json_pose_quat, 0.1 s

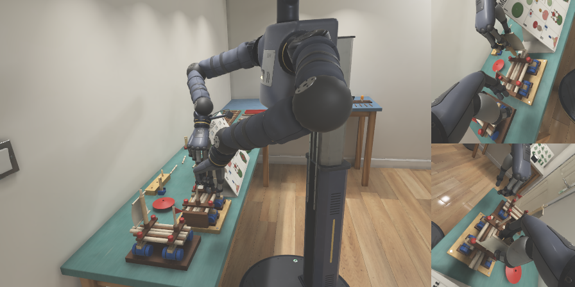R 360 -20 188, 0 -4 -100, 35 94 -4, 17, tips 15 30 125, 24 60 125, 6 64 125, -10 41 61, -21 40 55. L 351 174 179, 0 0 -100, -48 88 0, 20, tips 15 -29 125, 23 -64 125, 7 -65 125, -10 -40 66, -21 -39 60. Base. Camera 429 975 620, -11 -94 -33, -99 14 -7
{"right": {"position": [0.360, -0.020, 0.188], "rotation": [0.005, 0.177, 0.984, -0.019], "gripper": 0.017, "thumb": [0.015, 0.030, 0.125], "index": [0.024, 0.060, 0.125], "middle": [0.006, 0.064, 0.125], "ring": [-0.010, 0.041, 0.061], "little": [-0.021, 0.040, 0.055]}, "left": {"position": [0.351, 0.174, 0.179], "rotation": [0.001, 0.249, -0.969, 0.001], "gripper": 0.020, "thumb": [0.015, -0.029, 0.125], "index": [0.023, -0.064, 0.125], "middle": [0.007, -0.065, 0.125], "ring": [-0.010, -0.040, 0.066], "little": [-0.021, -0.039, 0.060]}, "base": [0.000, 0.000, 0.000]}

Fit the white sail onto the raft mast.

{"right": {"position": [0.360, -0.020, 0.171], "rotation": [0.006, 0.177, 0.984, -0.019], "gripper": 0.002, "thumb": [0.015, 0.035, 0.123], "index": [0.023, 0.057, 0.125], "middle": [0.006, 0.061, 0.124]}, "left": {"little": [-0.021, -0.039, 0.059]}}
